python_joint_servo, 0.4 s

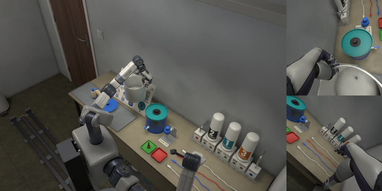R joints 58 78 -10 111 -83 101 -173, 420 -399 403, 0 0 -100, 92 39 0, 96, tips 15 -12 123, 21 106 124, 4 106 125, -13 107 122, -28 104 102. L joints 85 41 -40 59 72 -107 -29, 632 379 341, -18 16 -97, -73 64 24, 0, tips 15 -41 124, 24 -53 125, 6 -54 125, -10 -43 56, -22 -42 51. Torso joints 660. Base. Camera -157 -813 1519, 40 62 -67, 84 -55 -1
right.servo_j([1.017, 1.365, -0.176, 1.929, -1.444, 1.762, -3.012])
right.gripper.move(0.096)
right.move_thumb(0.015, -0.012, 0.123)
right.move_index(0.021, 0.106, 0.124)
right.move_middle(0.004, 0.106, 0.125)
right.move_ring(-0.013, 0.107, 0.122)
right.move_little(-0.028, 0.104, 0.102)
left.servo_j([1.488, 0.715, -0.703, 1.038, 1.257, -1.860, -0.501])
left.gripper.move(0.000)
left.move_thumb(0.015, -0.041, 0.124)
left.move_index(0.024, -0.053, 0.125)
left.move_middle(0.006, -0.054, 0.125)
left.move_ring(-0.010, -0.043, 0.056)
left.move_little(-0.022, -0.042, 0.051)
torso.move(0.660)
base.move(0.000, 0.000, 0.000)

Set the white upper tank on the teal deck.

right.servo_j([1.011, 1.370, -0.172, 1.929, -1.441, 1.758, -3.013])
left.servo_j([1.511, 0.537, -0.739, 1.016, 1.186, -1.821, -0.333])
left.move_thumb(0.023, -0.081, 0.100)
left.move_index(0.018, -0.033, 0.115)
left.move_middle(0.005, -0.034, 0.112)
left.move_ring(-0.011, -0.042, 0.056)
left.move_little(-0.021, -0.041, 0.051)
